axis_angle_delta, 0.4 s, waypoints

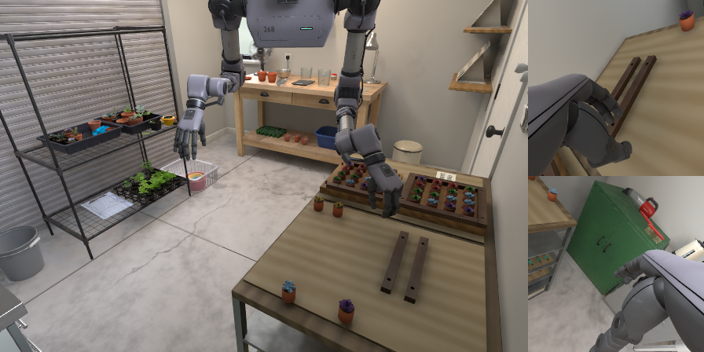R 259 -290 214, 0 -1 -100, 100 0 0, 96, tips 15 -12 123, 26 105 124, 5 106 125, -16 106 122, -40 102 103. L 351 321 95, 6 3 -100, -82 -57 -7, 36, tips 15 -21 124, 23 -72 125, 5 -72 125, -11 -40 66, -27 -38 59. Base. Camera 1174 149 622, -86 -19 -46, -21 98 -2

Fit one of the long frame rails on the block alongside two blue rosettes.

right position: 0.0 0.0 0.0; rotation: 0.56 0.80 0.20 0.1
left position: 8.6 2.8 0.0; rotation: 0.01 0.00 1.00 25.5; thumb: 0.0 0.0 0.0; index: -0.1 0.1 0.0; middle: 0.0 0.0 0.0; ring: 0.0 0.0 0.0; little: 0.0 0.0 0.0
